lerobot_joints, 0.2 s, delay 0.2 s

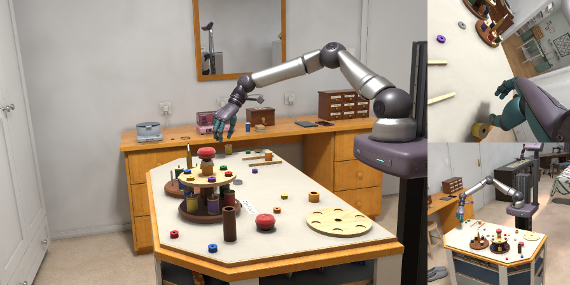R joints 82 63 61 72 -20 48 -79, 526 -400 100, 13 -19 -97, 82 57 0, 42, tips 15 18 124, 24 75 125, 6 75 126, -10 40 66, -21 39 59. Torso joints 663. Base. Camera 854 1082 432, -18 -96 -23, -98 20 -5
{"j1.pos": 82.2, "j2.pos": 62.5, "j3.pos": 60.7, "j4.pos": 72.0, "j5.pos": -20.0, "j6.pos": 48.1, "j7.pos": -78.9, "grip.pos": 44, "thumb_x.pos": 14.6, "thumb_y.pos": 18.3, "thumb_z.pos": 124.4, "index_x.pos": 23.8, "index_y.pos": 75.2, "index_z.pos": 125.5, "middle_x.pos": 6.2, "middle_y.pos": 75.3, "middle_z.pos": 125.6, "ring_x.pos": -10.1, "ring_y.pos": 40.5, "ring_z.pos": 66.3, "little_x.pos": -21.1, "little_y.pos": 39.2, "little_z.pos": 59.5, "t1.pos": 663.4, "forward.pos": 0.0, "left.pos": 0.0, "turn_left.pos": 0.0}

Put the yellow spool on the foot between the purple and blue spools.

{"j1.pos": 85.5, "j2.pos": 66.2, "j3.pos": 60.5, "j4.pos": 68.5, "j5.pos": -20.5, "j6.pos": 49.4, "j7.pos": -85.2, "grip.pos": 44, "thumb_x.pos": 14.8, "thumb_y.pos": 17.8, "thumb_z.pos": 124.4, "index_x.pos": 23.8, "index_y.pos": 75.3, "index_z.pos": 125.5, "middle_x.pos": 6.1, "middle_y.pos": 74.5, "middle_z.pos": 125.5, "ring_x.pos": -10.3, "ring_y.pos": 40.4, "ring_z.pos": 65.6, "little_x.pos": -20.9, "little_y.pos": 39.2, "little_z.pos": 58.8, "t1.pos": 663.5, "forward.pos": -0.1, "left.pos": -0.1, "turn_left.pos": 0.0}
